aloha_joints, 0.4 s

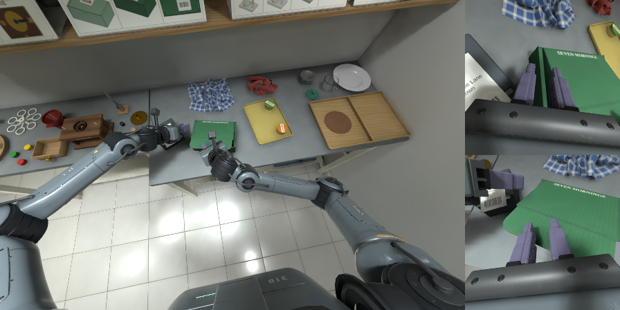R joints 32 21 -68 112 15 -71 -139, 513 43 161, 75 26 -60, 32 -95 0, 24. L joints 65 48 -87 92 -24 -11 -80, 634 142 128, 57 -51 -65, -43 -85 30, 24. Torso joints 509. Base. Camera 215 -10 756, 36 -7 -93, -18 -98 0
[1.140, 0.830, -1.511, 1.606, -0.425, -0.186, -1.401, 0.26, 0.563, 0.361, -1.193, 1.949, 0.267, -1.243, -2.422, 0.26, 0.509, 0.000, 0.000, 0.000]

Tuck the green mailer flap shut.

[1.210, 0.511, -1.510, 1.095, -0.560, 0.314, -1.440, 0.26, 0.634, 0.397, -1.467, 1.850, 0.514, -1.101, -2.398, 0.26, 0.508, 0.000, 0.000, 0.000]
